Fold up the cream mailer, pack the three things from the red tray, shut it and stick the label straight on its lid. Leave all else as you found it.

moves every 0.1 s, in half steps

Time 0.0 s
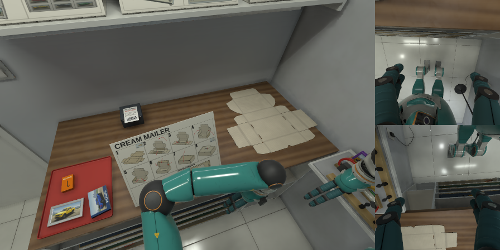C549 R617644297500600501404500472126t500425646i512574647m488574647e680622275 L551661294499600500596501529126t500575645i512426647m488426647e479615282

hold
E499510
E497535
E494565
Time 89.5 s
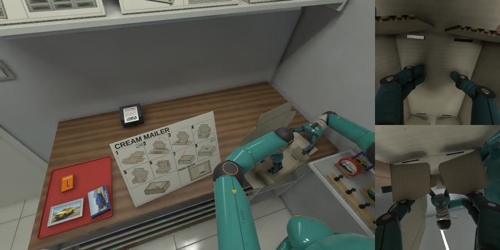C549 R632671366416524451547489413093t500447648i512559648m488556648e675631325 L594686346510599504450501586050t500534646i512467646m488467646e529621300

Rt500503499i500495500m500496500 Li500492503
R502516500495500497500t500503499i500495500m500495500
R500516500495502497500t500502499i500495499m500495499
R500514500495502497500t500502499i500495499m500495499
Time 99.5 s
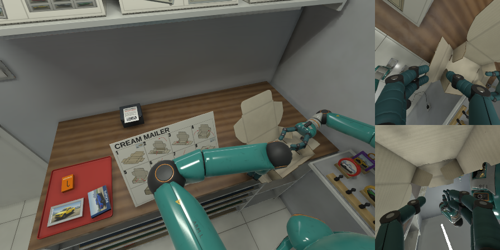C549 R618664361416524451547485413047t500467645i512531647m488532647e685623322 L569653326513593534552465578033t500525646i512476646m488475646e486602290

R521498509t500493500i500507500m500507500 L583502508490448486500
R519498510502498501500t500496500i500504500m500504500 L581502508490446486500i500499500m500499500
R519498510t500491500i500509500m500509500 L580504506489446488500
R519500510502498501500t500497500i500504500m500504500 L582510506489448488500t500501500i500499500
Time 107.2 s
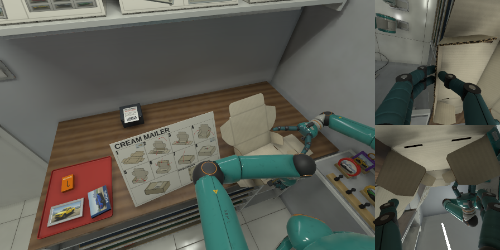C549 R621666364412524458542492409126t500417641i512581643m488582642e686625321 L592676323508597523456483588005t500511645i512490646m488489646e514619300

R503506503t500507504i500494504m500490505 L500452500t500510501i500492501m500493501
R501506504i500495503m500497502 L500448500t500509500i500491500m500492500
R501508504500500498500i500494502m500497502 L487454499503512503500t500504500
R501512504t500504501i500495501m500497501 L467462500506534509500t500503500
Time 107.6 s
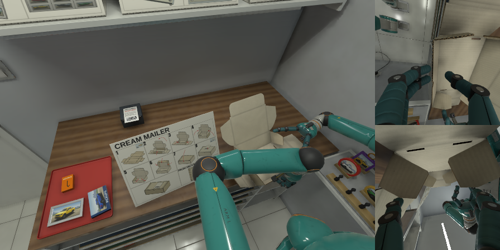C549 R621668365413524458542492409126t500423645i512575646m488574646e684627321 L591665323508597524459481589028t500524645i512478646m488478647e513613300

R500514500t500504500m500497500 L452466500509550512500i500498500e449462493
R500514498t500503501i500498501m500497501 L448468497511556512500m500499500
R500512500t500501500i500498500m500498500 L445470496513556511500
R501508498t500502500i500499500m500499500 L443472496514554513500
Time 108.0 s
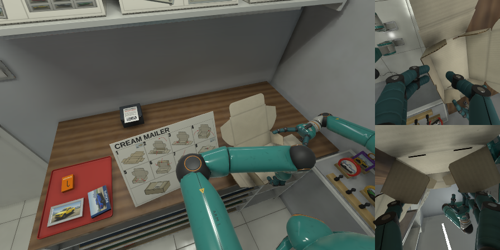C549 R621670365413524458542492409126t500427646i512571647m488571647e683628322 L580658322510595528499472596031t500525645i512477646m488477647e501606297

R501508496t500506502i500497501m500497501 L435482496512554513500
R503508495t500510503i500494502m500494502 L420496496512554513500
R503508495t500511503i500493502m500492502 L410506494512554513500
R503508495498500499500 L406508495512556513500
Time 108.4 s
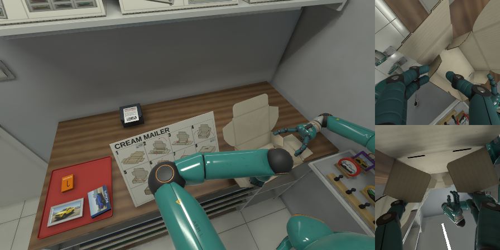C549 R622670365413524458542492409113t500435648i512565649m488565649e684628321 L564657321513594532539465585031t500525645i512477646m488476647e483604289

R503508495t500505501i500496501 L406506495511556512500i500499500m500499500
R503510495t500504500i500497500m500497500 L407506493511556512500
R503510495i500497500 L407506493512556513500e424486414
R503510495t500503500i500497500m500497500 L408508495512554513500e431482410
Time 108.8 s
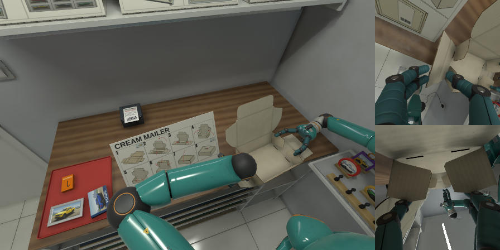C549 R622670364413524458542492409102t500441649i512560649m488560649e685628321 L543658319519592533573464558032t500525645i512476646m488476647e464603271

R503510495498500499500t500503499i500497499m500497499 L422518493509542510500
R502510493t500504499i500497499m500496499 L448534489505522505500
R503510495498500499500t500504499i500497499m500496499 L473544490
R501510498t500505499i500496499m500496499 L491548496500500502500
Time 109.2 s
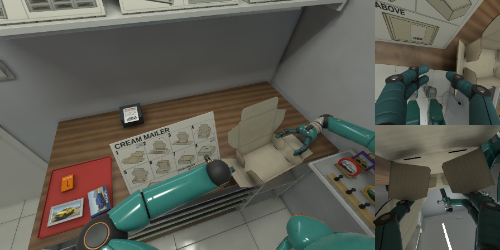C549 R622671363413524457541491410093t500446648i512556649m488555648e685628321 L531665317522592533585465540032t500525645i512476646m488476647e456604259

R501510498498500499500t500505499i500495499m500495499 L507548504
R501510496t500505499i500495499m500495499 L524544514
R503510495498502499500t500505499i500495499m500494499 L526532514
R503510497498502499500t500506499i500494500m500494500 L514514507
